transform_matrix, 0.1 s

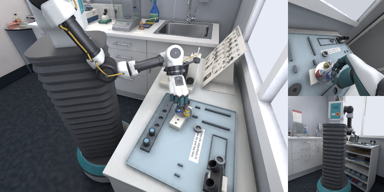R 454 -332 906, 0 0 -100, -2 -100 0, 13, tips 15 32 124, 24 60 125, 6 60 124, -10 43 56, -22 42 51. Base. Camera 224 -801 1382, 11 76 -65, 99 -16 -3
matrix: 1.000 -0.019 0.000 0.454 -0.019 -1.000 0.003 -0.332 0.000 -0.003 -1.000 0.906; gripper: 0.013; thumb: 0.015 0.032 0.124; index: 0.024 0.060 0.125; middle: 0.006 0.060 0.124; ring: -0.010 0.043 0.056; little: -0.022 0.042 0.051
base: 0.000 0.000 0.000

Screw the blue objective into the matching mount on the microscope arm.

matrix: 0.988 -0.153 0.000 0.455 -0.153 -0.988 -0.002 -0.333 0.000 0.002 -1.000 0.905; gripper: 0.000; thumb: 0.017 0.043 0.121; index: 0.023 0.054 0.124; middle: 0.006 0.055 0.122; ring: -0.011 0.043 0.055
